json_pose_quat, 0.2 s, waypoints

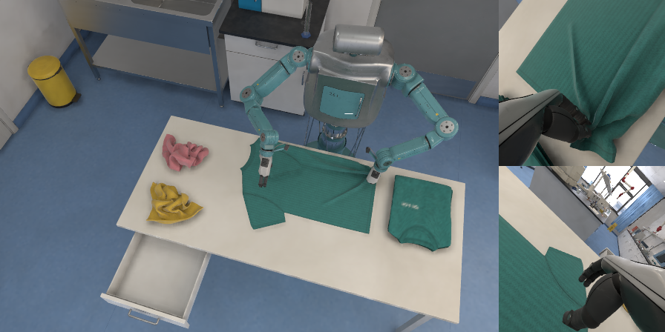R 567 -261 933, 0 0 -100, 100 0 0, 60, tips 15 10 124, 21 84 125, 4 84 126. L 357 238 855, -58 12 -81, -79 17 59, 0, tips 14 -42 125, 21 -52 126, 2 -50 125. Base. Camera 1524 5 2678, -49 -18 -85, -29 96 -3
{"right": {"position": [0.567, -0.261, 0.933], "rotation": [0.001, 0.708, 0.706, 0.000], "gripper": 0.060, "thumb": [0.015, 0.010, 0.124], "index": [0.021, 0.084, 0.125], "middle": [0.004, 0.084, 0.126]}, "left": {"position": [0.357, 0.238, 0.855], "rotation": [0.199, 0.597, -0.740, -0.239], "gripper": 0.000, "thumb": [0.014, -0.042, 0.125], "index": [0.021, -0.052, 0.126], "middle": [0.002, -0.050, 0.125]}, "base": [0.000, 0.000, 0.000]}

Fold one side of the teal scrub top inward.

{"right": {"thumb": [0.015, 0.009, 0.124], "middle": [0.004, 0.083, 0.126]}, "left": {"position": [0.363, 0.242, 0.850], "rotation": [0.226, 0.599, -0.718, -0.274], "thumb": [0.020, -0.077, 0.106], "index": [0.019, -0.027, 0.113], "middle": [0.005, -0.039, 0.119]}}
